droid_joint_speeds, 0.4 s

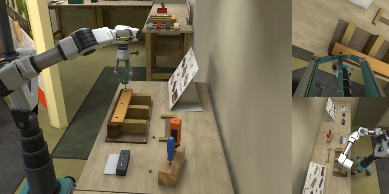R joints 117 -13 -113 59 -55 80 -17, 503 247 160, 0 0 -100, -17 -99 0, 3, tips 0 -8 199, 6 4 200, -7 4 199. Torso joints 331. Base. Camera 699 -1232 815, -5 89 -45, 100 4 -2

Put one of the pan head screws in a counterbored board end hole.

[-0.04, 0.02, -0.02, 0.04, -0.03, -0.05, 0.01, 0.99, 0.000, 0.000, 0.000, 0.000, 0.000, 0.000, 0.000, 0.000, 0.000, 0.000, 0.000, 0.000, 0.000]
